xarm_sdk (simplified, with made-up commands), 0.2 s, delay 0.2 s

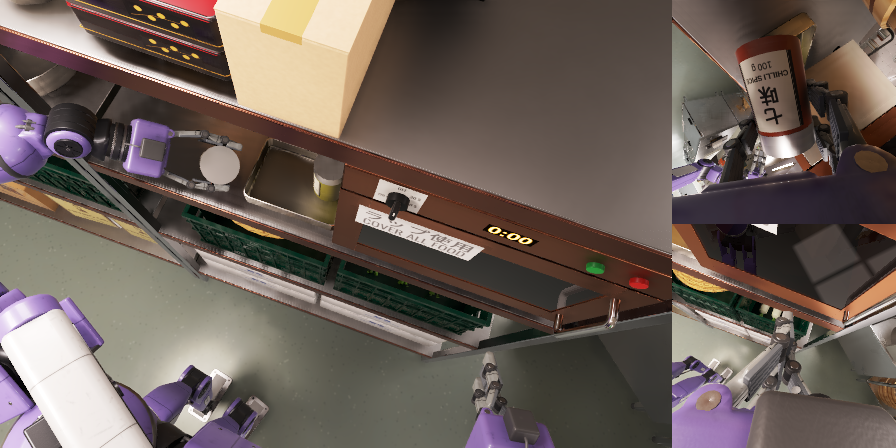R 443 -457 191, 66 29 -69, 40 -92 0, 0. L 513 120 141, 50 -72 -48, 86 32 41, 66. Camera 286 -234 912, 31 14 -94, 55 -83 6
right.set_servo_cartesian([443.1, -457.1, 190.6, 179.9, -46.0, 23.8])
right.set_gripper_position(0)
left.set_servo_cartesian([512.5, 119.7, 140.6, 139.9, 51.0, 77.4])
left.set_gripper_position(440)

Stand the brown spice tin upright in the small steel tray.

right.set_servo_cartesian([442.6, -457.0, 190.9, 179.9, -46.1, 23.8])
right.set_gripper_position(1)
left.set_servo_cartesian([548.0, 87.8, 139.0, 145.6, 65.7, 90.4])
left.set_gripper_position(376)
